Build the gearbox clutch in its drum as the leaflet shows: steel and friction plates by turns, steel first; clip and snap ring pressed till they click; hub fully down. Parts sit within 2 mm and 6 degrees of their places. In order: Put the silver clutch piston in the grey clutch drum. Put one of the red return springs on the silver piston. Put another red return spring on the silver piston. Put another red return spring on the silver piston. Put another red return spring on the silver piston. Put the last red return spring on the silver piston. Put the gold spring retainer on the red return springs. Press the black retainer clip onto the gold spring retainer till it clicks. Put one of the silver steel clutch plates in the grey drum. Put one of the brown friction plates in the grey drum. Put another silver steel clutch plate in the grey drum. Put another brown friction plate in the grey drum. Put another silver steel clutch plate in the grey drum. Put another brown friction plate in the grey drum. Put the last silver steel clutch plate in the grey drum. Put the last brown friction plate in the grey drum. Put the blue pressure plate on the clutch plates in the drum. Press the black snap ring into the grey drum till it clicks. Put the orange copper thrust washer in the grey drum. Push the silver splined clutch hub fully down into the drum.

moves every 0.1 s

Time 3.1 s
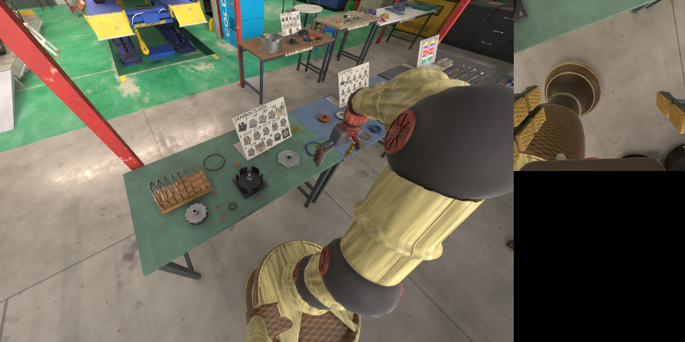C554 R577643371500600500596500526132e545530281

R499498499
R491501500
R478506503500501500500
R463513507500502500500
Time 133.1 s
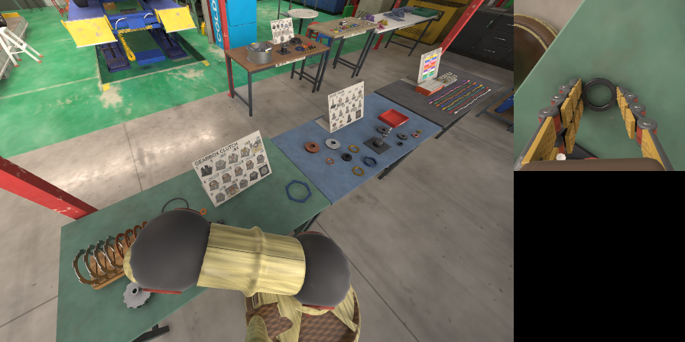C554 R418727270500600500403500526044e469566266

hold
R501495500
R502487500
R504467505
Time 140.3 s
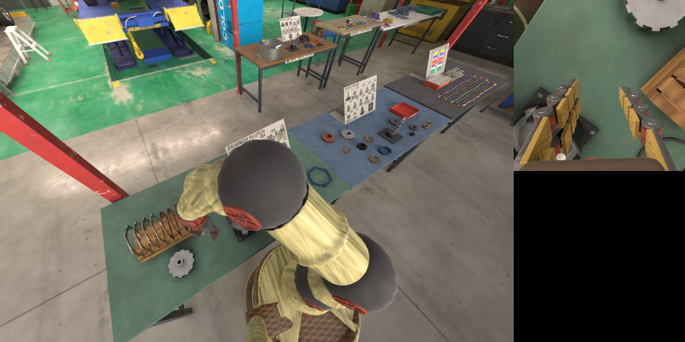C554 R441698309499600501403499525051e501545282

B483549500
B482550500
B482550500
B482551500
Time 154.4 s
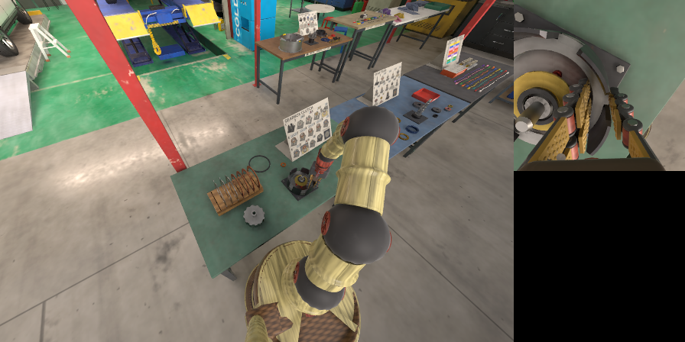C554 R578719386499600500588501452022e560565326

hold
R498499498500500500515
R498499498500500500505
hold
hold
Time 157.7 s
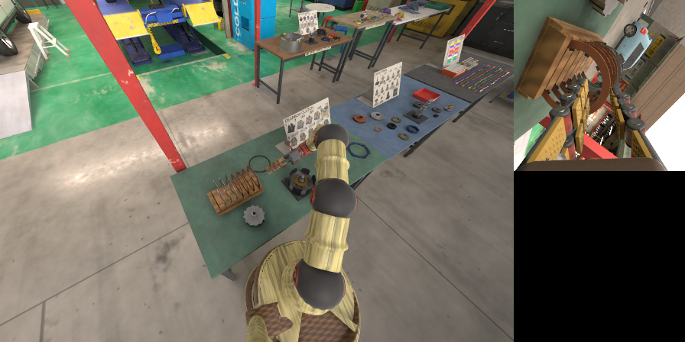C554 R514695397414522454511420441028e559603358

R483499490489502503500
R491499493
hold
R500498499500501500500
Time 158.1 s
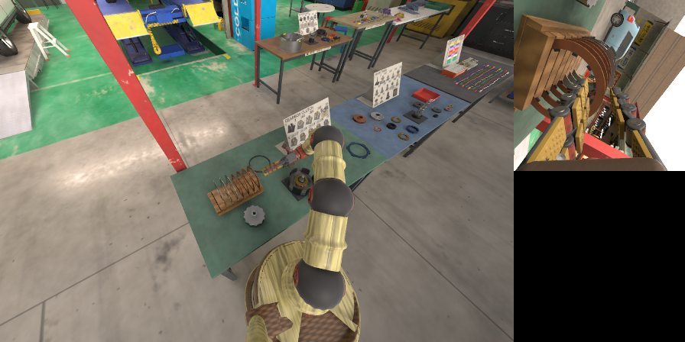C554 R510695395413515454513415449028e558606359

hold
R495500498499499502504
R487502495497497505500
R480504492495496507500
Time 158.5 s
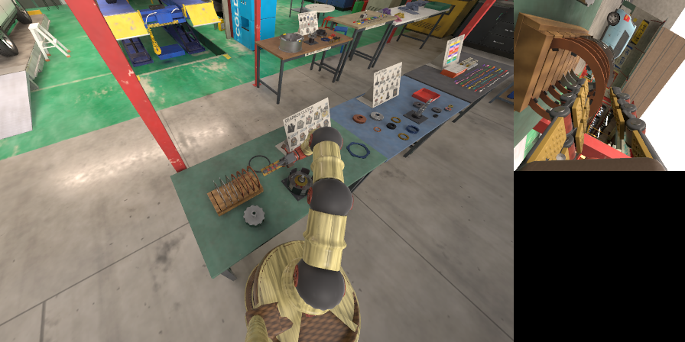C554 R508696395413511452516414451028e556608361

R478504491495495508500
R480502490496496507500
R484500490
R490498492499500501500
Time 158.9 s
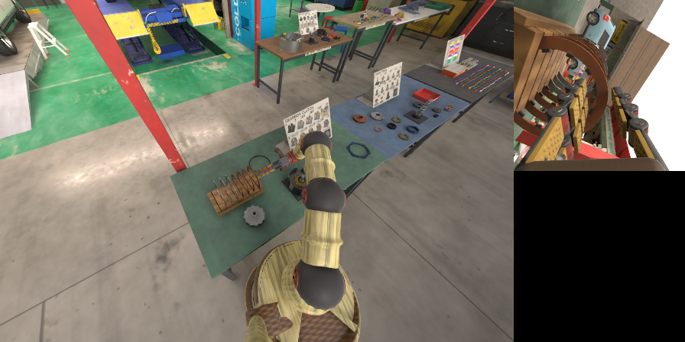C554 R500698391415500447526414457032e551615362

R496497495
hold
hold
hold
R499499499500500500468
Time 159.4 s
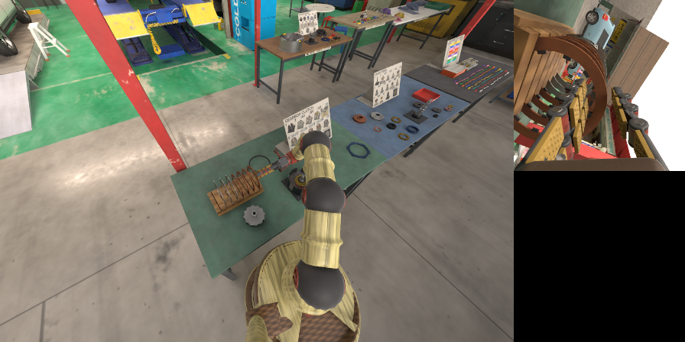C554 R499698390415500447526414457032e551614363

R499499499
hold
hold
hold
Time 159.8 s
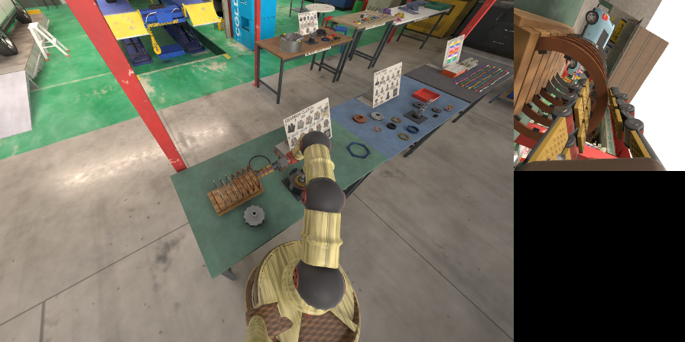C554 R499698390415500447527413458021e551615363

hold
hold
hold
R499500499501500500500
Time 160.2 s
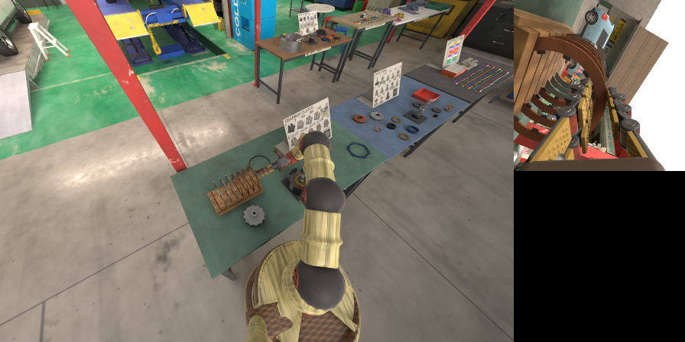C554 R499698390415499447527413458019e550615363

hold
hold
R499490499
R499480499
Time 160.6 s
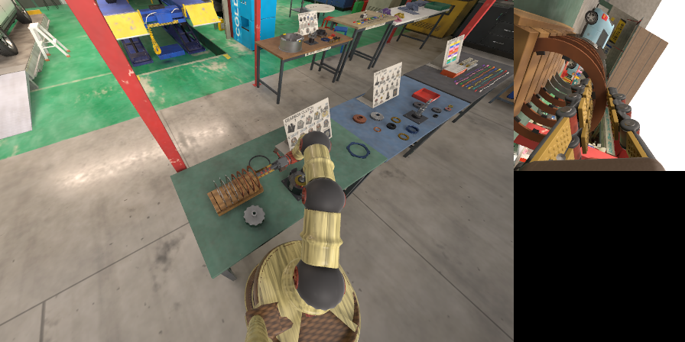C554 R499697390415499447527414457018e550614363

R499469498
R503466497502499500500
R519471497512499498500
R535482497523499495500
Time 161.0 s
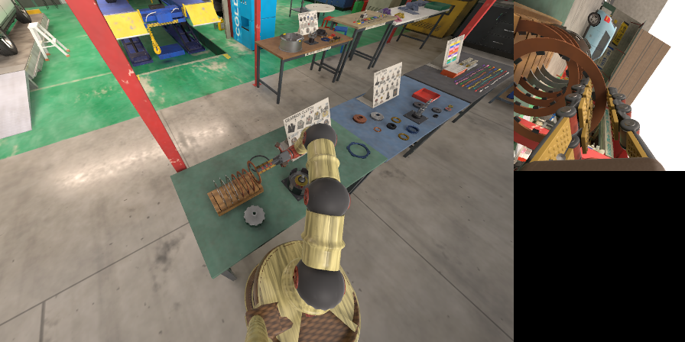C554 R502685390415504447526417451018e552601358

R543492497529497494500
R542499496530495493500
R538503497529493493500
R535504497529492492500
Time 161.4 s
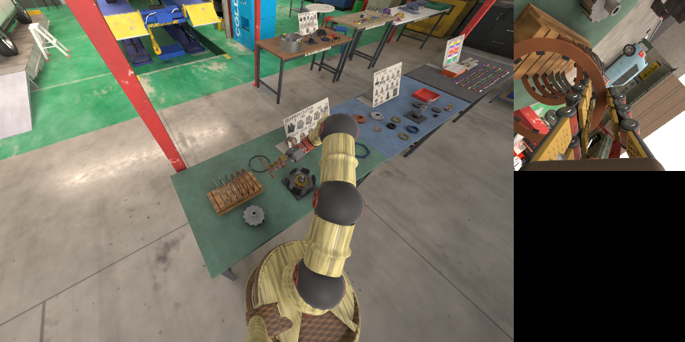C554 R519684389419534452522441422018e558586350

R534504497529490492500
R533504497529489491500
R533504497528487490500
R533504498527486490500
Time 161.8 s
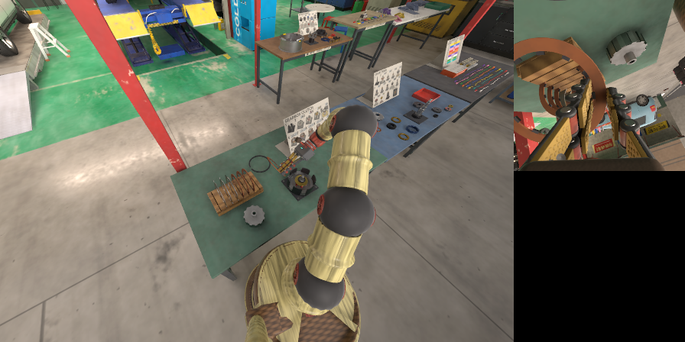C554 R533686388432561460530474408018e560573340

R533504498526485489500
R533505497525484489500
R533504498523482488500
R534504498522482487500
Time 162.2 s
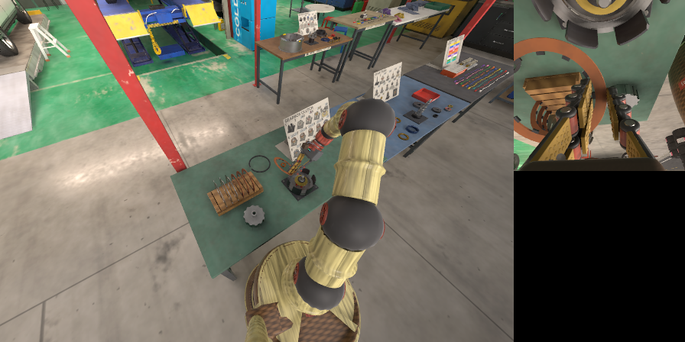C554 R547689388450582473548500412018e559563330

R534505498521481486500
R536506497521480486500
R537508497519479485500
R539509498517480484500
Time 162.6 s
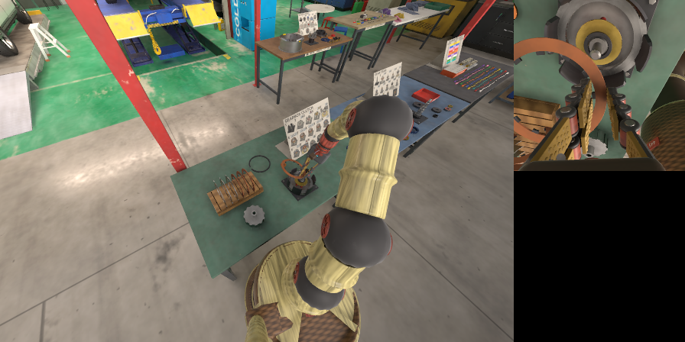C554 R563692387474596489572512431018e557556320

R539515498515480484500
R536520498513482485500
R524524498508489490500
R511524499
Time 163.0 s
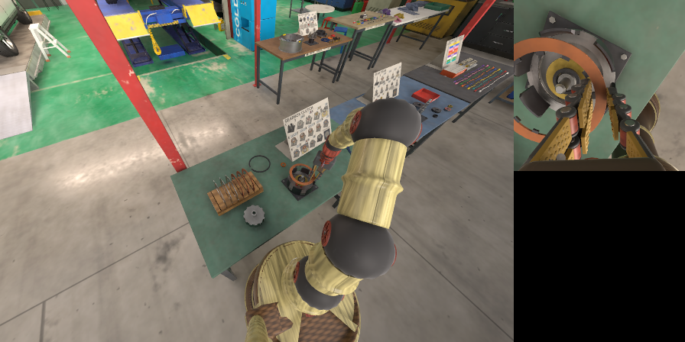C554 R577700387493600502587507452018e558555317

R503516499
hold
hold
hold
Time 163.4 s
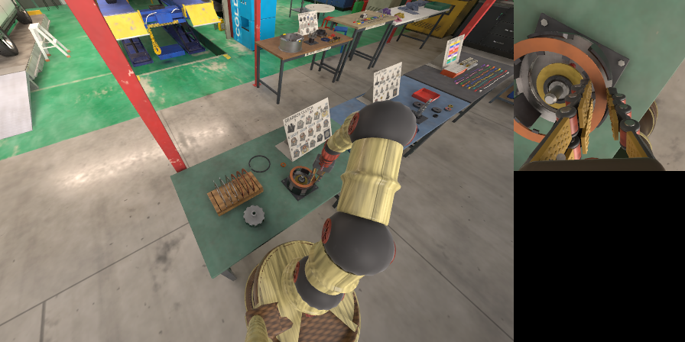C554 R578705387495600503588506452018e559557318

hold
hold
R499503499500500498500
R499508498499501496500
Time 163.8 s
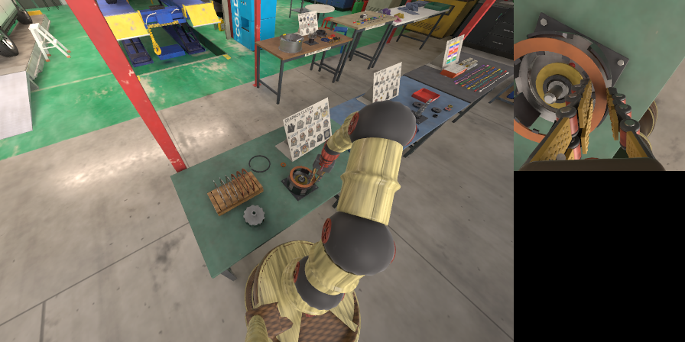C554 R578705387496600503588505452018e558558319

R499514497498501496500
R499516498
R500518499499500499500
R500518498500500499500
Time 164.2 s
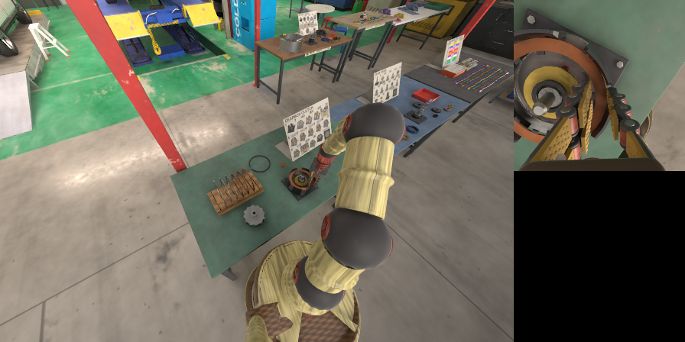C554 R578713386499600500587500451018e559562324

R499514498
R499509498
hold
hold
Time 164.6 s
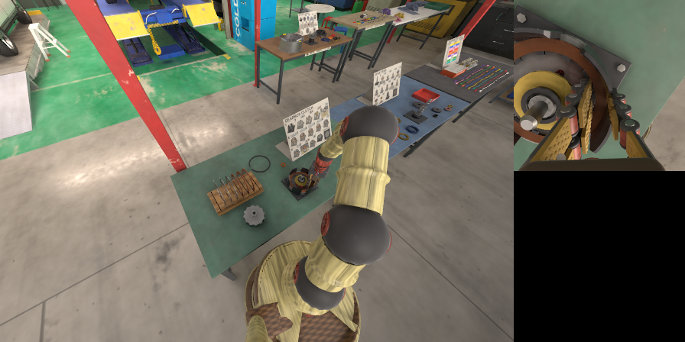C554 R578718386500600500587500451018e559565326

R499498499
hold
R499498499500500500515
R499498499500500500505
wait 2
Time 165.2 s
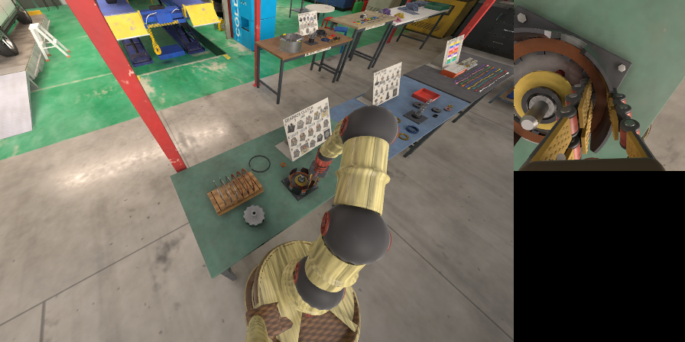C554 R578718386500600500587500451018e559565326

hold
hold
R500497498
R500490498
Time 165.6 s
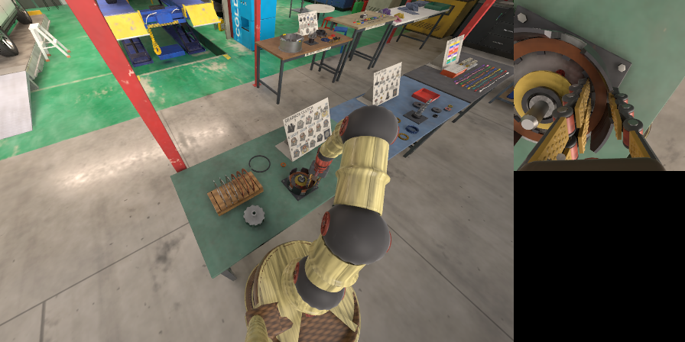C554 R578718386500600500587500451023e559565326

R500481499
R499470499
R498462498
R493451494502497497500
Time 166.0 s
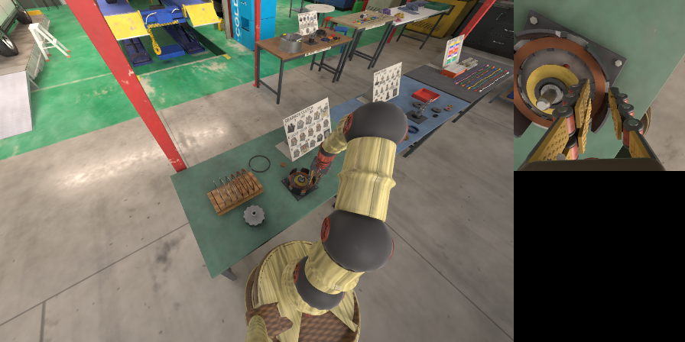C554 R578707386500600500587500451023e557558320

R486446487504494494500
R474452477505493491500
R464464468504492490500
R457477463504491490500
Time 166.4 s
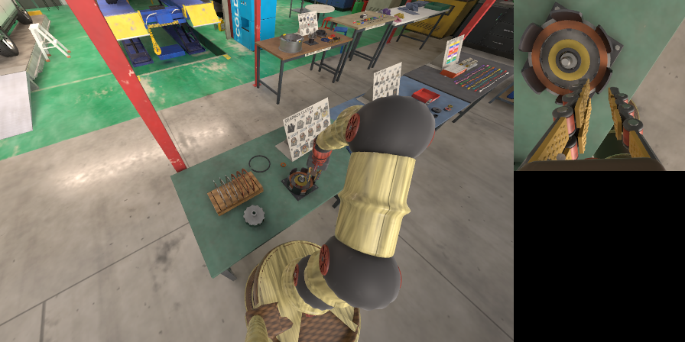C554 R568688378512599508591492460023e546544300

R455486462505490489500
R454494460504490488500
R454497459504490488500
R455498460504490488500
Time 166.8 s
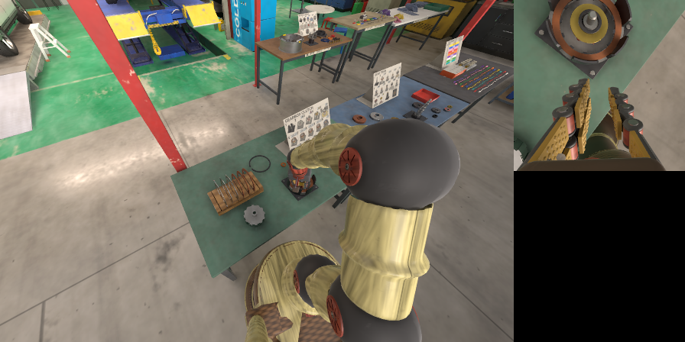C554 R549684362528594518593478472023e536541280

R457499461504490487500
R458499465503491487500
R460500468502491488500
R459501472501491488500
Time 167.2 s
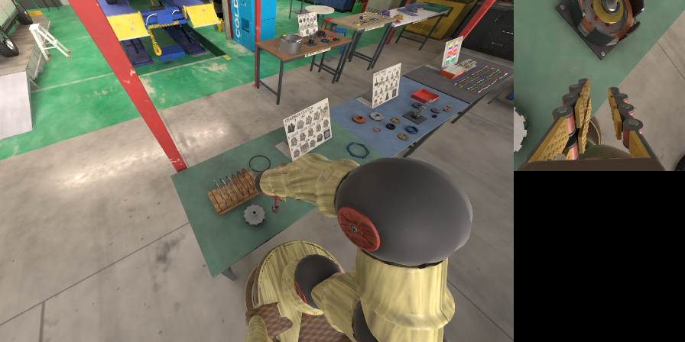C554 R531684348543586528590461483023e533543270

R458501476501492487500
R454501479501492486500
R449501481501492485500
R444502485500492484500
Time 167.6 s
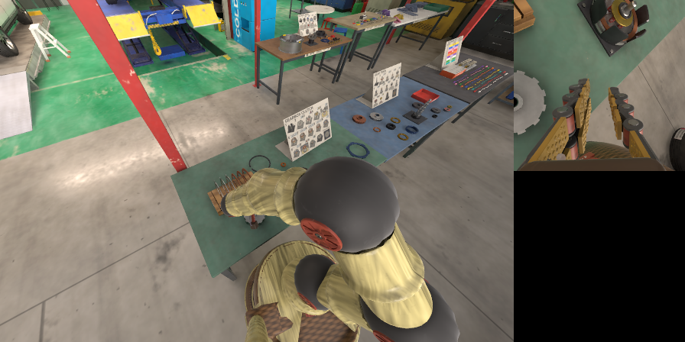C554 R510684338556574537581442492023e519548275

R442503490500492483500
R441503496500493482500
R441504502500493482500
R441504508499494483500
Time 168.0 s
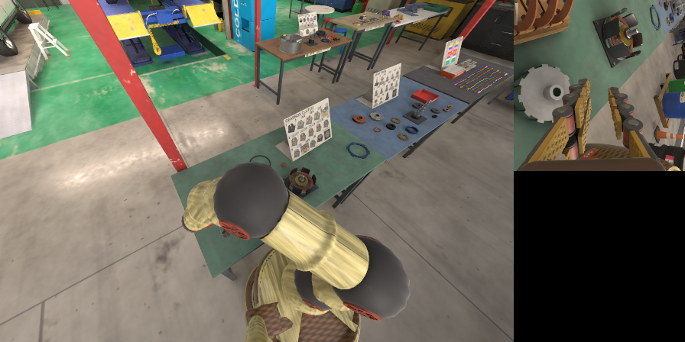C554 R486685336569557545564423500023e492559281

R442504512499494483500
R442504514499495483500
R443505515499495484500
R442505516499496484500
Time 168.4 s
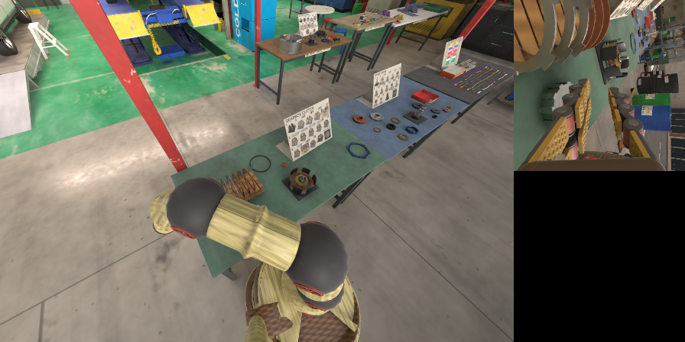C554 R461687342577540550543410505023e468577286

R443505516499496485500
R444506518499497486500
R448505520499497487500
R459505522499498489500
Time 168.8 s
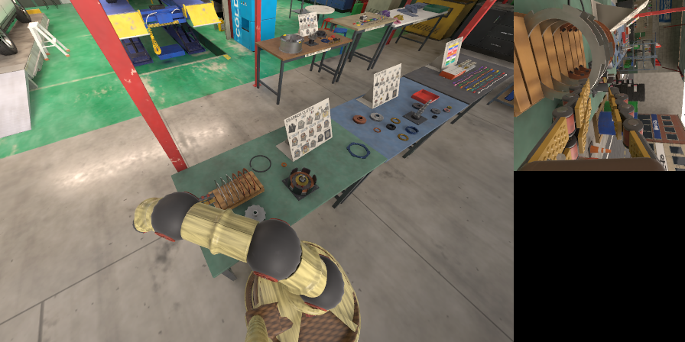C554 R437689350582524552523403508023e451598290

R483503521500498492500
R504501519500498494500
R510499511
hold
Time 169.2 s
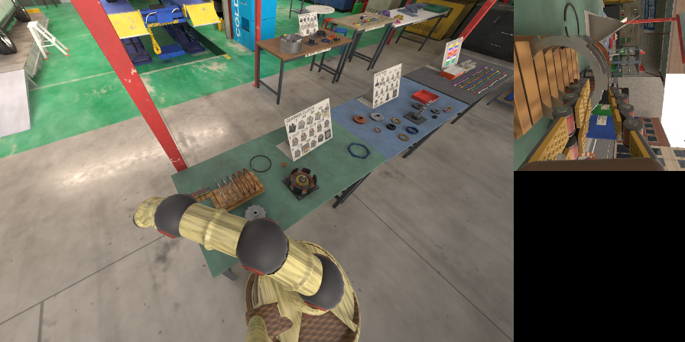C554 R434690357583517553514401509023e448606293

hold
hold
hold
hold
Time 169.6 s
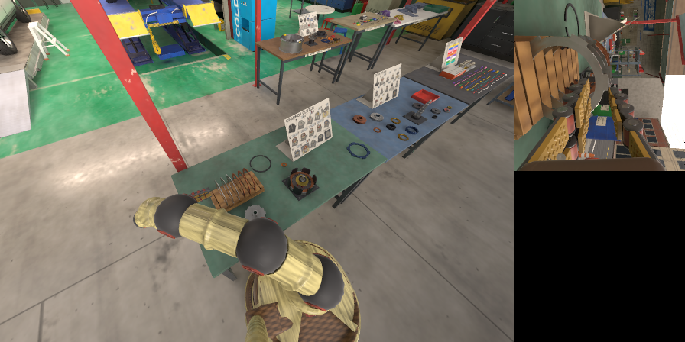C554 R433690357583517554514401509023e448606294

R503498500
R504498500
hold
hold
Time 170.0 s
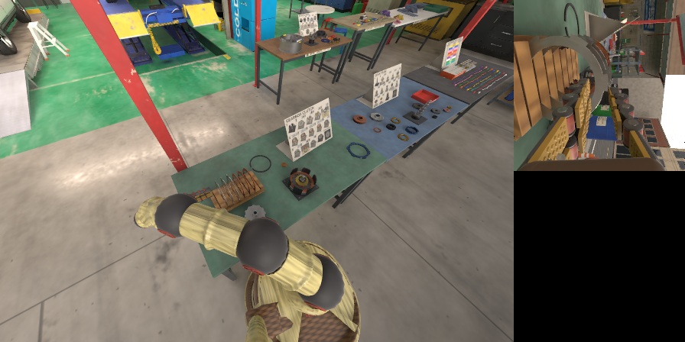C554 R434690357583517554514401509023e448606294

hold
R509501504502501496515
R516504509505501492500
R521506512507501490500
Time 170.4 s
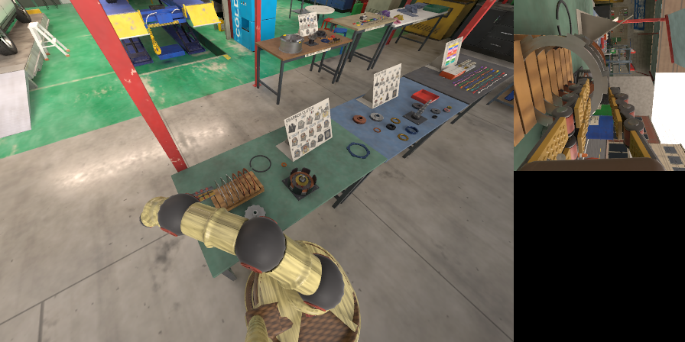C554 R438692360584508553507400504027e448609296

R520503511507501491500
R517500509504501494500
R513499506
R508498503
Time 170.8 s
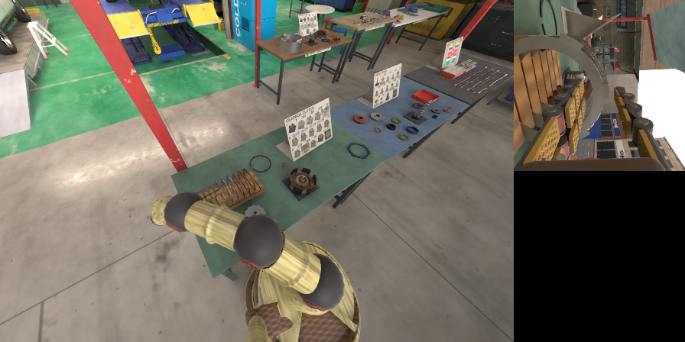C554 R444693364585499552500400499038e448614299

R504498500
hold
hold
hold
R502498500500500501462
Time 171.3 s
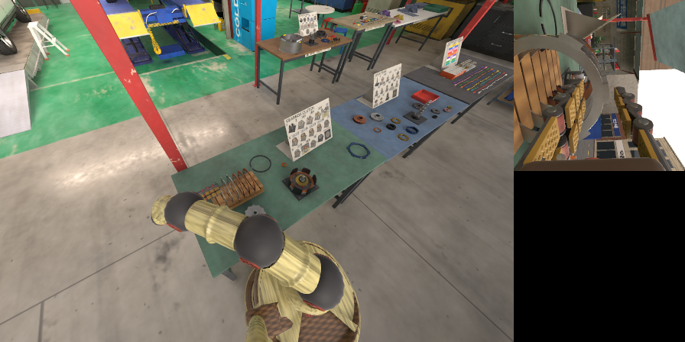C554 R444693364585499553500400499038e449614300

R502498501
hold
hold
hold
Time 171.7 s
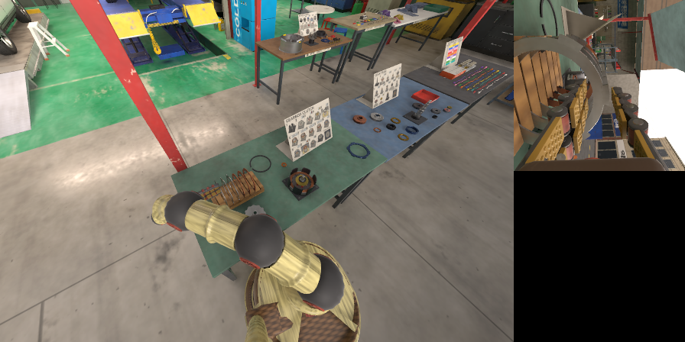C554 R444693364585500552500400499027e449613300

hold
hold
hold
hold
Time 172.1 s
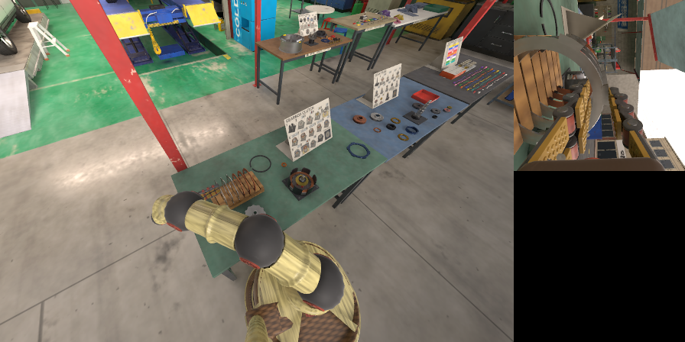C554 R444693364585500552500400500023e449614300

R501489499
R501479499
R501469499
R503462499501500501500
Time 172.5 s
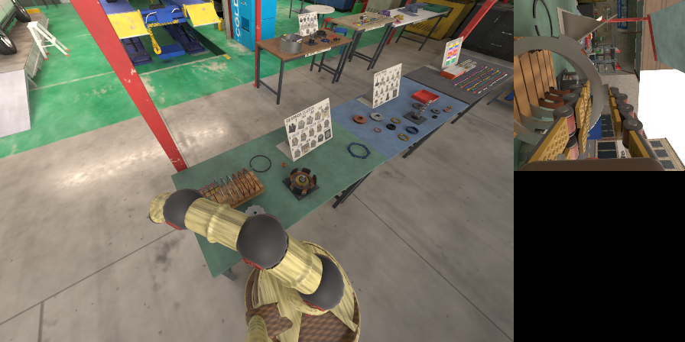C554 R444686364585500553501400500023e451608299

R504450499501500505500
R508440500500501509500
R516437502500501512500
R525441503501502514500
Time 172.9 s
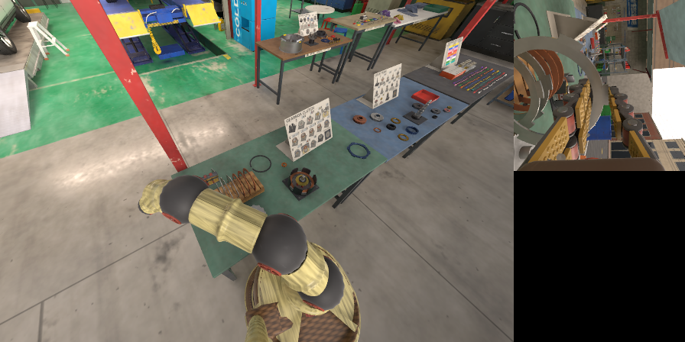C554 R447664365584510553512401499023e460585296

R536449505501502515500
R546459508500502516500
R555472509500503516500
R560483509500504517500
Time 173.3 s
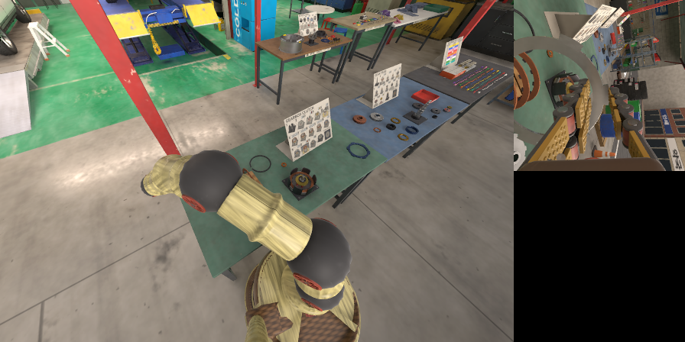C554 R465647368581529551534406498022e481562292

R562492509500504518500
R562497509500505518500
R562499509499506519500
R562499509499506519500
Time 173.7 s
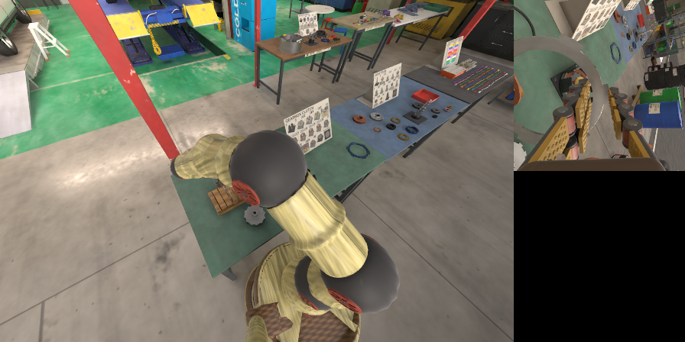C554 R490646372574549546558418495022e504548288

R562499509499506520500
R563499509499507520500e547486481
R563498509498508519500e542489481
R562498509498508518500e535491483
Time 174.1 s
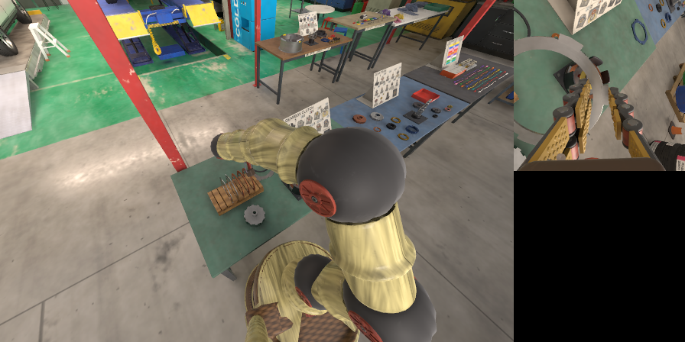C554 R516646376561570538578438490022e525540279

R561498510498509518500e528492485
R562499510497509518500
R563499510497509518500
R563500509497510517500
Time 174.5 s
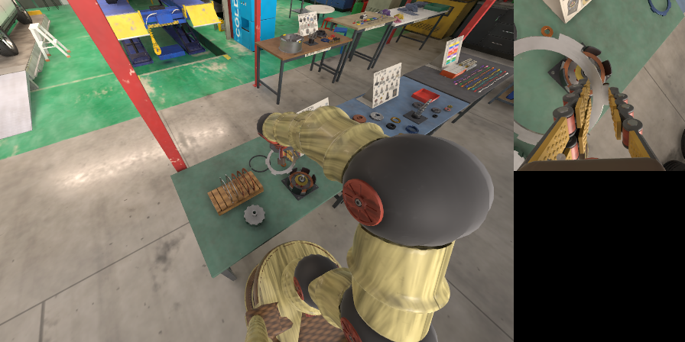C554 R542646381544586528590460482022e535537273

R561507509496510515500
R559515509496510514500
R552529508495510514500
R545540506495510514500
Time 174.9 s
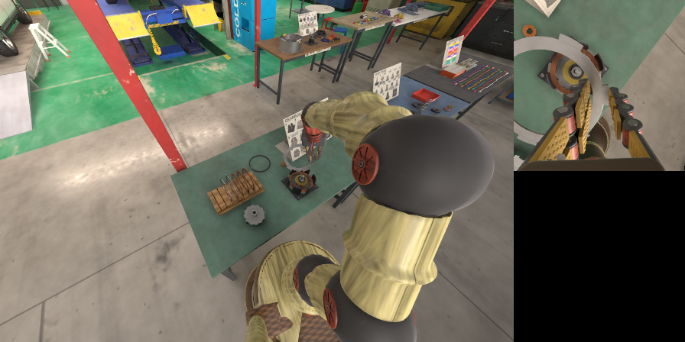C554 R565653385526595516593480470022e540538282

R535550504495509512500
R525555503496508511500
R516559500495508510500
R511560499495508510500
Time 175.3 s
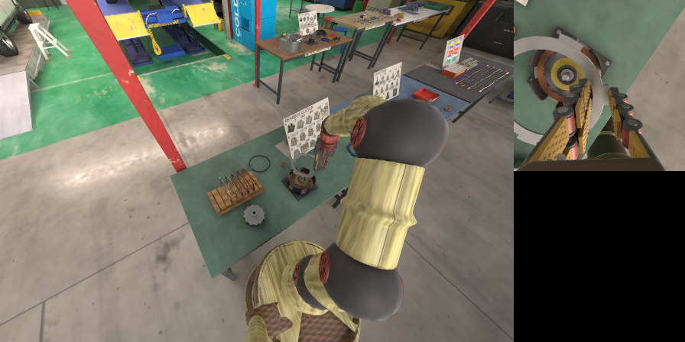C554 R577677386510599506591493460022e549546301

R506559498496507509500
R502554498497505507500
R499543498498503504500
R498530498
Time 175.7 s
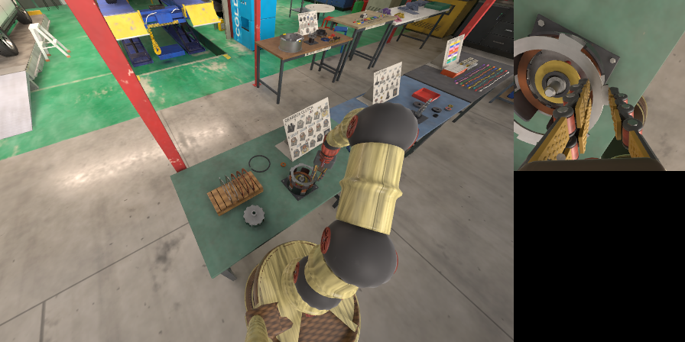C554 R579700386500600499588500453022e556557315

R498514498
R498504498
hold
hold
